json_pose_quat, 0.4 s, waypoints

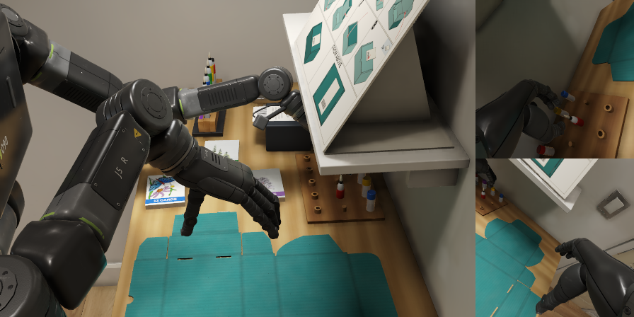R 408 -201 261, 0 0 -100, 100 0 0, 96, tips 15 -12 123, 21 106 124, 4 106 125, -13 107 122, -28 104 102. L 667 177 87, 32 -2 -95, -69 68 -25, 31, tips 15 -24 124, 23 -70 125, 6 -70 125, -10 -40 66, -21 -39 60. Base. Camera 384 -882 807, 5 84 -54, 99 -9 -5
{"right": {"position": [0.408, -0.201, 0.261], "rotation": [0.000, 0.707, 0.707, 0.002], "gripper": 0.096, "thumb": [0.015, -0.012, 0.123], "index": [0.021, 0.106, 0.124], "middle": [0.004, 0.106, 0.125], "ring": [-0.013, 0.107, 0.122], "little": [-0.028, 0.104, 0.102]}, "left": {"position": [0.667, 0.177, 0.087], "rotation": [0.144, -0.393, 0.905, -0.075], "gripper": 0.031, "thumb": [0.015, -0.024, 0.124], "index": [0.023, -0.070, 0.125], "middle": [0.006, -0.070, 0.125], "ring": [-0.010, -0.040, 0.066], "little": [-0.021, -0.039, 0.060]}, "base": [0.000, 0.000, 0.000]}

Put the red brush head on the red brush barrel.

{"left": {"position": [0.668, 0.174, 0.029], "rotation": [-0.001, -0.398, 0.918, 0.000], "little": [-0.021, -0.039, 0.059]}}
